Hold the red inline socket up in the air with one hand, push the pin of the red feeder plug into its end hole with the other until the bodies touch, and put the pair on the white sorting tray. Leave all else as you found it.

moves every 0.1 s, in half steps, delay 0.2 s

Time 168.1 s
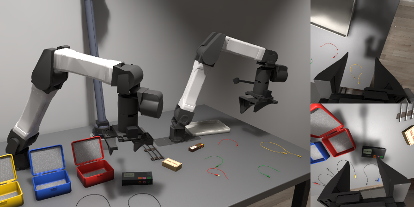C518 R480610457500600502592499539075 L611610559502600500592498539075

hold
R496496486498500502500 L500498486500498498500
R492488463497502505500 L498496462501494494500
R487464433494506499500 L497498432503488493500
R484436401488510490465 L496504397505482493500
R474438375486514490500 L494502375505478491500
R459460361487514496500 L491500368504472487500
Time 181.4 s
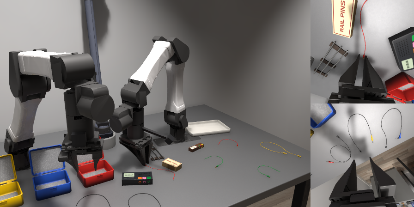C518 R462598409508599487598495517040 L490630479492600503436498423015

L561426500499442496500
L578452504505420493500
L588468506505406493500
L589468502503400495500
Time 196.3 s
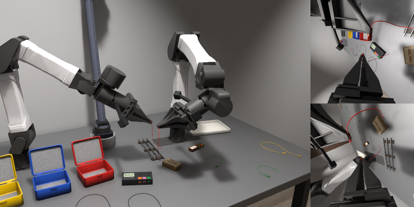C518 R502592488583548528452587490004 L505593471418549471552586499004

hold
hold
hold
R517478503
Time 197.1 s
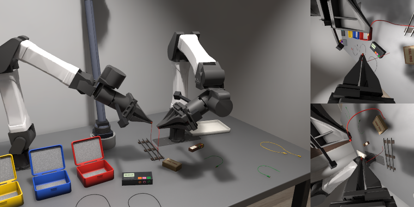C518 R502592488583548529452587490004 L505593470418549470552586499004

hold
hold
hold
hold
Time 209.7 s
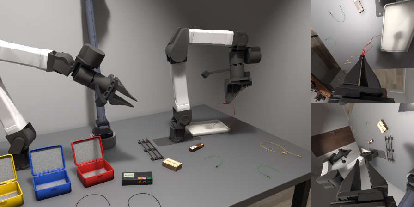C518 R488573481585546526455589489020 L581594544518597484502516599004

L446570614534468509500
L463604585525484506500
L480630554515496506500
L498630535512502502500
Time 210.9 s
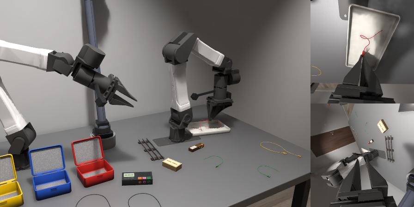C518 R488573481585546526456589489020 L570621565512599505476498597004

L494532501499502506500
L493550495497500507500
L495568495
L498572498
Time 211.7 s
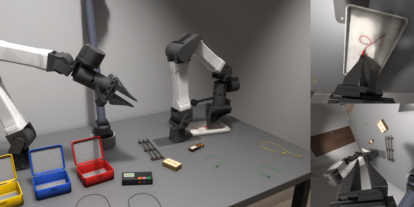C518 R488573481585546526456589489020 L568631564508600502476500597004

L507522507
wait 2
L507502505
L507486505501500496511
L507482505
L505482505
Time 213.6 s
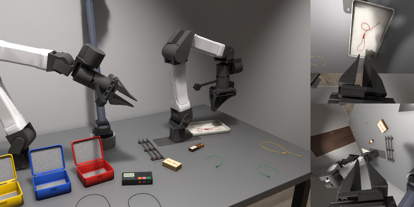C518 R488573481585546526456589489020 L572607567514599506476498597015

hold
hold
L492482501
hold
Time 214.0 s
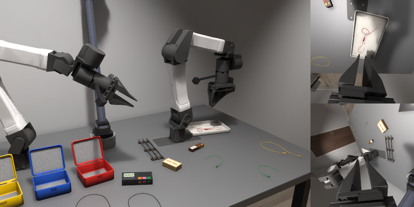C518 R488573481585546526456589489020 L569604564509600503476500597015

hold
hold
hold
hold
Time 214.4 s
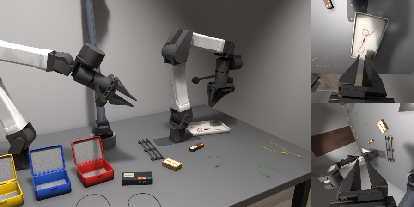C518 R488573481585546526456589489020 L569604564509600503476500597015

hold
hold
hold
hold
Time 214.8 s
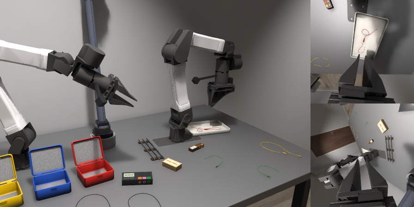C518 R488573481585546526456589489020 L569604564509600503476500597015

hold
hold
hold
hold
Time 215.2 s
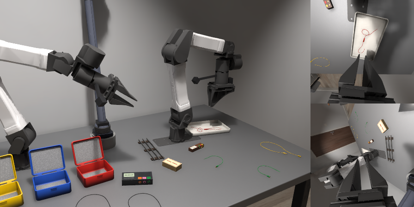C518 R488573481585546526456589489020 L569604564509600503476500597015

hold
hold
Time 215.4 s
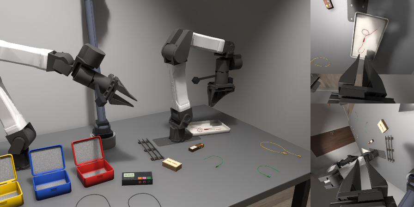C518 R488573481585546526456589489020 L569604564509600503476500597015

hold
hold
hold
hold
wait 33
done
